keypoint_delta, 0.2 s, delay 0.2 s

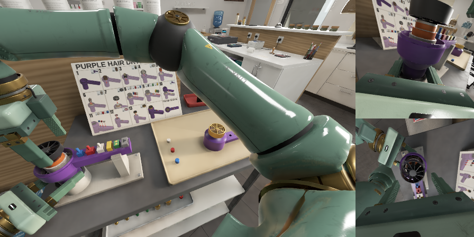R -286 228 189, 0 100 -1, -35 1 94, 83. L -301 343 187, 41 8 91, 91 0 -42, 53. Base. Head -42 39. Camera 409, 0 62 78, 100 0 0

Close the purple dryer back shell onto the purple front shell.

R589493533504501493499501507 L500501500491503503508502495 B500500500 E501500
